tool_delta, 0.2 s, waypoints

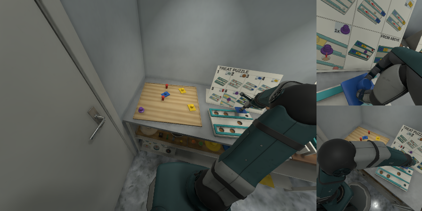R 596 579 465, -10 98 15, 85 1 52, 10, tips 16 28 124, 15 64 126, 7 44 69. Base. Camera 678, 0 76 65, 100 0 0

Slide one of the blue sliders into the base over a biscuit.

R463541498498500508490t500503499i501497499m500500500 B500500500
